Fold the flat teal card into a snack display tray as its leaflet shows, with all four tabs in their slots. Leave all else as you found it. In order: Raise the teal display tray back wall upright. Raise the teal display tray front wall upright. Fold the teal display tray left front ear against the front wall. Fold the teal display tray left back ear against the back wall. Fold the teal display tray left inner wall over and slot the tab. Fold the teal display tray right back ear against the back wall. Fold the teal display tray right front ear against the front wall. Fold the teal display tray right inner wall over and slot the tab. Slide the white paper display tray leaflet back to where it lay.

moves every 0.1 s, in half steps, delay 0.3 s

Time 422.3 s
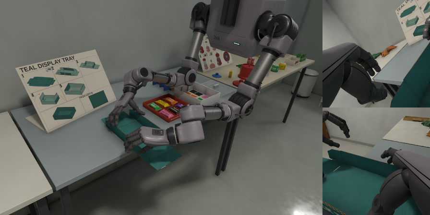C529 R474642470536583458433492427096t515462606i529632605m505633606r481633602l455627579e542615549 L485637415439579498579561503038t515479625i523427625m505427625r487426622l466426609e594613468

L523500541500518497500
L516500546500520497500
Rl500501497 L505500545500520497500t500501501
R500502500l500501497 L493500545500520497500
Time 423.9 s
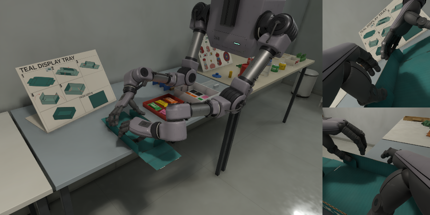C529 R474642470536583458432492427096t515462606i529632605m505633605r481633602l455627579e542614549 L476639438450583524575556464038t516480624i523427625m505427625r487426622l466426609e581605465

L526452489501498504500t499500500
L549464473504496507500
L569482456505496511500
L577498448507496513500
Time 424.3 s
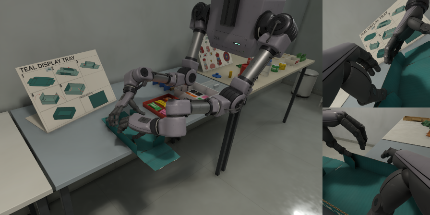C529 R474642470536583458432492427096t516462606i529632605m505633605r481633602l455627579e542615549 L478632438448582524574557464037t515479624i523427625m505427625r487426622l466426609e583607466

L580504442508496514500
Rl500501497 L582506441507496516500
Rl500501497 L580506442507496516500
Rt498500499l500501497 L580510445507496516500
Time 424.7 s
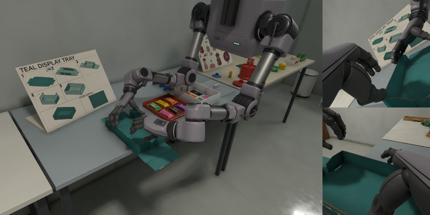C529 R474642470536583458432492427096t516462606i529632605m505633605r481633602l455627578e542615549 L494629427440576526570565469038t515479624i523427625m505427625r487426622l466426609e599611457

Rl500501497 L572524456507496516500
L564544469508496517500
Rl500501498 L554560481508494517500
L544566491507494516500
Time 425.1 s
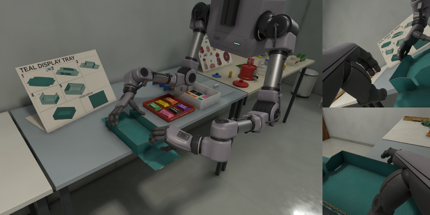C529 R475642470536583458432492427096t515462606i529632605m505633605r481633602l455627578e542615549 L510631416431567527562574474038t515479624i523427625m505426625r487426622l466426609e617610448

L528548498505496511500
hold
hold
Rt499499499
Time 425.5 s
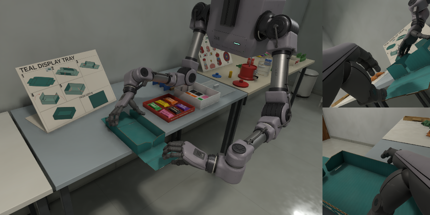C529 R475642470536583458432492427096t515462607i529632605m505633605r481633602l455627578e542615549 L519643413423558527554582481038t515479624i523427625m505427625r487426622l466426609e622610446

L500500500
hold
hold
R501506499 L497528506501500504500
R501508499 L490550513503500509500
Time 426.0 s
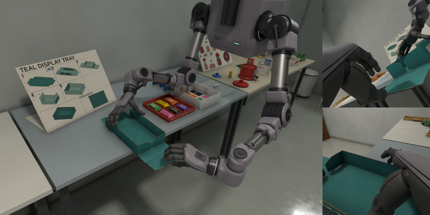C529 R474642470536583458432492427096t515462606i529632605m505633605r481633602l455627579e542614549 L519643413423557528554582481038t515479624i523427625m505427625r487426622l466426609e622610446

R501508501 L480540525503500509500
L474512531
L480488525499504496500
L485470520499508493500
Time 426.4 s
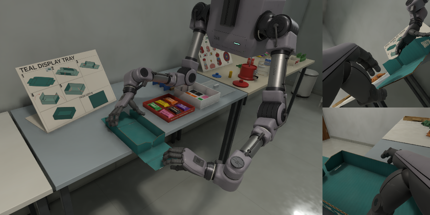C529 R474642470536583458432492427096t516462606i529632605m505633605r481633602l455627578e542614549 L516650416420553529550585482038t515479624i523427625m505427625r487426622l466426609e616610447

L488456514496510490500
Rt497500499 L488450511495512489500
Rl500500498 L484446515495514489500
L480446522495514489500
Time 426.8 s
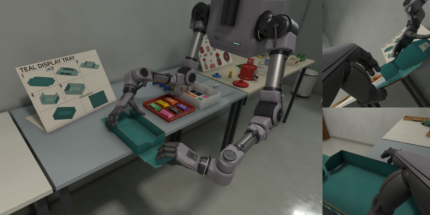C529 R474642470536583458433492427096t516462606i529632605m505633605r481633602l455627578e542614549 L513645421424557531553582478038t515480624i523427625m505427625r487426622l466426609e616611450

Rt497500499 L474452528495514489500
L471458533495516489500
Rt497500499 L467464538493516487500
L464472543493516487500
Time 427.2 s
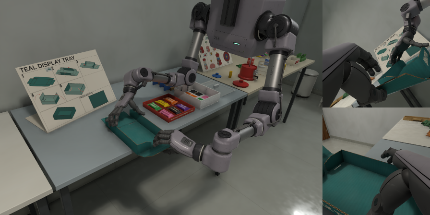C529 R474642470536583458432493427096t516462606i529632605m505633605r481633602l455627578e542614549 L509634425433565536557576469039t515480624i523427625m505427625r487426622l466426609e613611450

L462482545492516489500
Rl500500498 L467488540492514489500
Rt496500499 L499504504495506491500t501498500
L532520464497496497500
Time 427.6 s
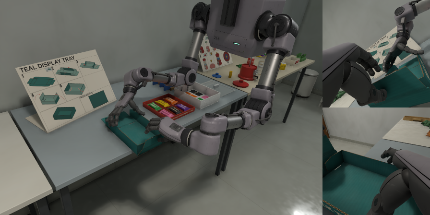C529 R474642470536583458432493427096t516462606i529632605m505633605r481633602l455627578e542614549 L502628434444573540559569458039t515480624i523427625m505427625r487426622l466426609e603611454

L549534444499490499500
L549536447499492499500
L553516449499496499500t500501500
L562494446
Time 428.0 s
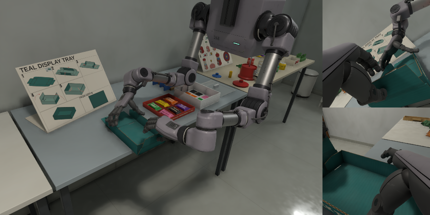C529 R474642470536583458432493427096t515462606i529632605m505633605r481633602l455627579e542614549 L505632429447576537562565456038t515479624i523427625m505426625r487426622l466426609e605610452

L565496446
L555512456
L530538477
Rt498500500 L504556499
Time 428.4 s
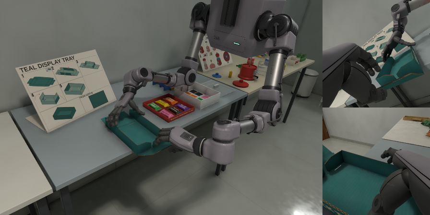C529 R474642470536583458432493427096t515462606i529632605m505633605r481633602l455627579e542614549 L518633418447577535563564457038t515480624i523427625m505426625r487426622l466426609e615607444

L484546521
L474526533500502500500
L468498536499506499500
L467484540500508497500m500500501
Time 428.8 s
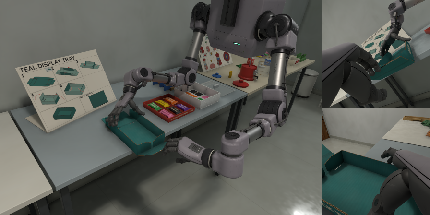C529 R474642470536583458432493427096t515462606i529632605m505633605r481633602l455627579e542614549 L520642416446576536563565457038t515480624i523427625m505426625r487426622l466426609e614607443

L464476546500510497500
Rt499500500 L465474542499510499500
L464474538499510499500
Rt499500499 L465478536500510500500
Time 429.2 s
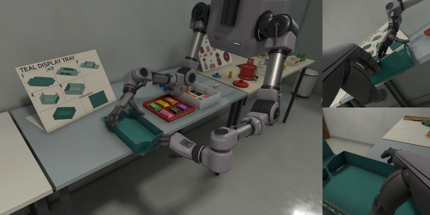C529 R474642470536583459433493426096t514462606i529632605m505633605r481633602l455627579e542614549 L513639424448576539561565454038t515480624i523427625m505426625r487426622l466426609e608609447

L477488525
L494496508500502500500m500499500
hold
hold
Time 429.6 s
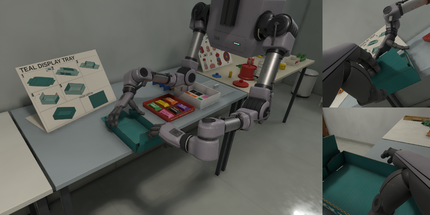C529 R474642470536583459433493426096t515462606i529632605m505633605r481633602l455627579e542614549 L506635431451577541558564450038t515480624i523427625m505427626r487426622l466426609e601609450

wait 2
Rl500501497 L503502500
Rt499500500l500501497
Rl500501497
Rl500501498
hold
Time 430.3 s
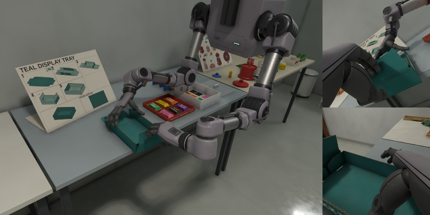C529 R474642470537583458433493426096t515462606i529632605m505633605r481633602l455627578e542614549 L506635431451577542558564450038t515480624i523427625m505426626r487426622l466426609e602609451

Li500499501
R504506499t500501501i500496504m500496504r500496503l501496505 L499500504
R504504499t500503502i499494505m500495505r501495505l501495508 L494500511500502500500i500499500
R504502499i499494505m500495505l501497504 L487500518499504499500
Rm500496503r500496504l500500499 L483500519499506499500
Ri500501500m500499500l500500499 L478500521499508499500
Rt500503502i500499500m500498500r501494504l500501499 L478502521497510497500i500499500
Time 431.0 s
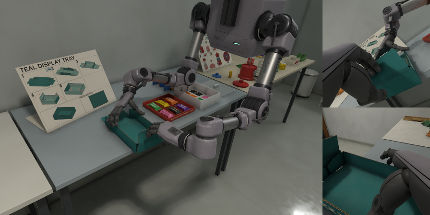C529 R474642470536583458433492426096t515463607i528628609m505629610r481629605l455624583e542614549 L505635433451577542558564450038t515480624i523427626m505426626r487426622l466426609e600609452

Rt500505504i500498501m500497501r500499501 L478508521497510497500
Rr500499501 L480514519497510497500
L483520519497510497500
R503504500 L486526514496510496500i500498501
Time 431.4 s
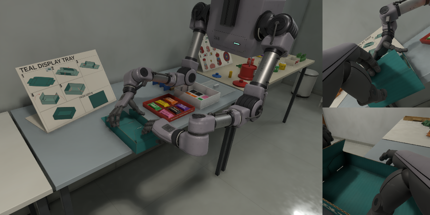C529 R474642470537583458433493426096t515463607i528626610m505628610r482626609l455625581e542614549 L501635437455578544555563445038t515480624i523428625m505426626r487426622l466426609e593607453

Rr500498501 L488526511492508491500i500499500
L493516510482504484500i500501500
Rt499504503i500499500 L493510510476500478500
L493506510474500475500
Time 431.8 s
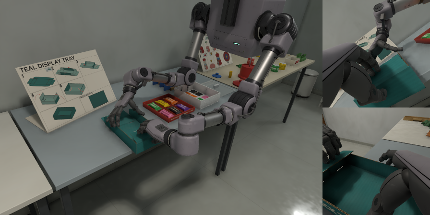C529 R474642470537583458433493426096t516464608i528624611m505628610r482626608l455625581e542614549 L497640441461580545553560440039t515480624i523426626m505427625r487426622l466426609e586604454

L496504507479500481500
Lt500499500
hold
Lt500498500
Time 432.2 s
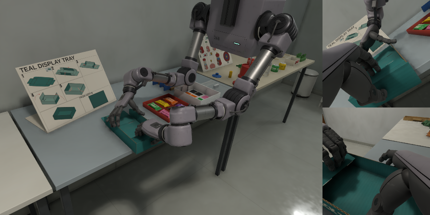C529 R474642470537583458433493426096t516464608i528623611m505628610r482626609l455625581e542614549 L496642442474592531559540430039t515481624i523427626m505426625r487426622l466426609e581604460

Lm500501500
L501502501496500499500t499500500i500504500r500504500l501504500
L503506500492500494500i499506500r500505500l501505500
L503508500490500490500t500499500i500501500r500505500l501505500
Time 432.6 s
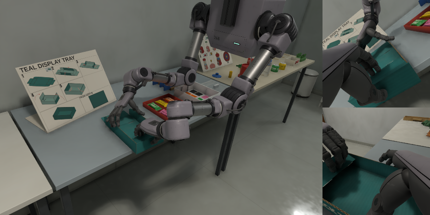C529 R474642470537583458433493426096t516464608i528623611m505628610r482626609l455625581e542614549 L496642442476593529560538430040t515481624i523427626m505426625r487426622l466426609e581604461

L501506499490500490500t501492499i500503499m500502499r500503500l501503500
L503506497489500491500
L503508497487500490500t501493499i500504499m500503499r500502500l500502500
L503508500487500490500i500504499m500502500r500502499
